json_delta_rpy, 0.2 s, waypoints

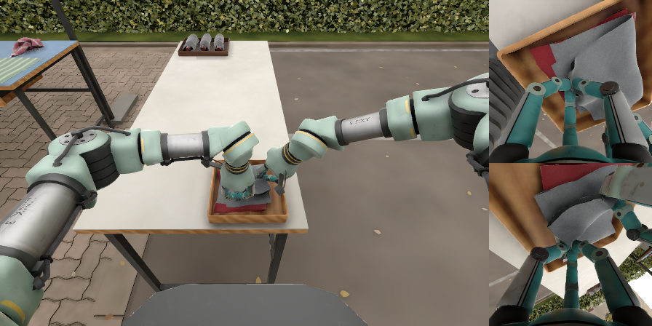R 586 -61 888, 32 39 -87, 54 67 50, 0, tips 0 -8 148, 7 5 149, -4 6 148. L 525 22 872, 16 2 -99, 98 15 16, 2, tips 0 12 145, 6 -3 143, -7 -5 144. Base. Head 0 45. Camera 109 -1 1422, 70 0 -71, 0 -100 0

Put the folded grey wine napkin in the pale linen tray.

{"right": {"position": {"x": 0.8, "y": 0.4, "z": 0.6}, "rotation": {"roll": -0.3, "pitch": 0.4, "yaw": 0.0}, "grip": 0.09, "thumb": {"thumb_x": 0.0, "thumb_y": 18.2, "thumb_z": -9.8}, "index": {"index_x": -20.5, "index_y": -13.2, "index_z": -14.8}, "middle": {"middle_x": 18.7, "middle_y": -14.2, "middle_z": -14.1}}, "left": {"position": {"x": 5.2, "y": 4.6, "z": 3.6}, "grip": 0.00, "thumb": {"thumb_x": 0.0, "thumb_y": -8.6, "thumb_z": -4.4}, "index": {"index_x": -8.8, "index_y": 5.0, "index_z": -5.3}, "middle": {"middle_x": 10.2, "middle_y": 6.9, "middle_z": -6.9}}, "head": {"pan": 0.1, "tilt": 0.0}}
